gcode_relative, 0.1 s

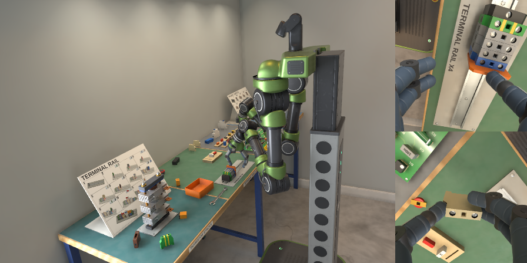R 414 -249 142, 0 0 -100, -76 65 0, 29, tips 0 -24 145, 12 16 144, -12 28 147. L 339 37 85, 1 -4 -100, 99 16 0, 59, tips 0 39 145, 12 -38 147, -12 -38 147. Base. Camera -293 1404 779, 51 -80 -31, -86 -51 -10

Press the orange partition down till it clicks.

T1 G91 G1 X0.0 Y0.0 Z0.0 A0.0 B0.0 C0.0 S14.3
T2 G91 G1 X-0.8 Y-0.7 Z-2.7 A0.0 B0.0 C0.0 S60.2
